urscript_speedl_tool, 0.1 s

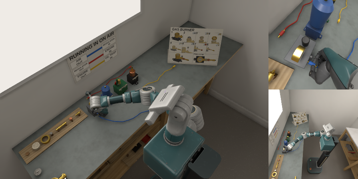R -292 1202 771, -46 88 -14, 64 44 63, 0, tips 18 36 106, 19 56 108, 7 45 62, -10 44 56, -22 42 50. Base. Camera 1227, -2 77 64, 100 3 0

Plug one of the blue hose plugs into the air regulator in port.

speedl(in_tool([0.018, -0.005, 0.001, 0.00, 0.00, 0.00]), a=5)
rq_move(255)
set_thumb([0.000, 0.000, 0.000])
set_index([0.000, 0.000, 0.000])
set_middle([0.000, 0.000, 0.000])
set_ring([0.000, 0.000, 0.000])
set_little([0.000, 0.000, 0.000])
set_base([0.000, 0.000, 0.00])
